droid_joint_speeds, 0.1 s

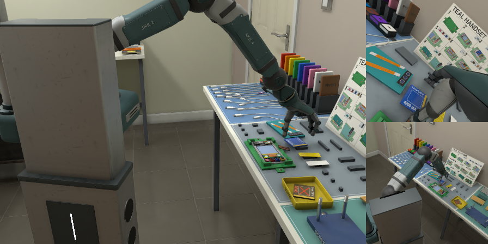R joints 65 56 87 1 4, 354 -592 53, 4 2 -100, 37 -93 -1, 82, tips 15 -2 125, 21 95 125, 4 95 125. Torso joints 678. Base. Camera -832 -452 573, 90 20 -38, 21 -98 -3

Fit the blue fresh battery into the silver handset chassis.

[-0.01, 0.05, -0.03, -0.03, 0.00, 0.14, 0.000, 0.000, 0.000, 0.000, 0.000, 0.000, 0.000, 0.000, 0.000, 0.000, 0.000, 0.000, 0.00]
